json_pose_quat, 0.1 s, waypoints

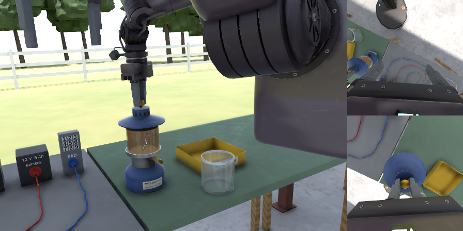R 574 -60 282, 0 -1 -100, 24 -97 1, 24. L 405 263 467, 0 0 -100, 0 100 0, 110. Base. Camera -54 536 452, 62 -75 -25, -78 -63 -4
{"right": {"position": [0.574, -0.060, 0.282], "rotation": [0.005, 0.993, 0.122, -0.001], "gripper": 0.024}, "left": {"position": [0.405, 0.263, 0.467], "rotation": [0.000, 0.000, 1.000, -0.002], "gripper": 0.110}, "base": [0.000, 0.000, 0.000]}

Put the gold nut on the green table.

{"right": {"position": [0.575, -0.061, 0.287], "rotation": [0.003, 0.991, 0.137, -0.004], "gripper": 0.012}, "left": {"position": [0.406, 0.263, 0.467], "rotation": [0.001, 0.000, 1.000, -0.001]}}
